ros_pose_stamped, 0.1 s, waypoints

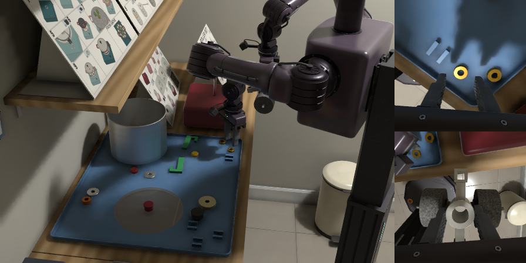R 365 -191 227, 0 0 -100, 37 -93 0, 41. L 412 -36 55, 0 0 -100, 87 -49 0, 42. Base. Camera -269 1296 1008, 45 -72 -52, -85 -53 1
right_pose: {position: {x: 0.3651, y: -0.1906, z: 0.2267}, orientation: {x: 0.982, y: 0.187, z: -0.001, w: 0.000}}
right_gripper: {position: 0.0412}
left_pose: {position: {x: 0.4120, y: -0.0361, z: 0.0551}, orientation: {x: -0.864, y: -0.504, z: 0.001, w: 0.002}}
left_gripper: {position: 0.0419}
base: {forward: 0.0000, left: 0.0000, turn_left: 0.000}

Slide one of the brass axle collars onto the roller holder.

right_pose: {position: {x: 0.3646, y: -0.1900, z: 0.2295}, orientation: {x: 0.982, y: 0.190, z: 0.002, w: 0.004}}
right_gripper: {position: 0.0315}
left_pose: {position: {x: 0.4117, y: -0.0366, z: 0.0552}, orientation: {x: -0.864, y: -0.503, z: 0.000, w: 0.000}}
base: {forward: -0.0004, left: 0.0002, turn_left: 0.000}
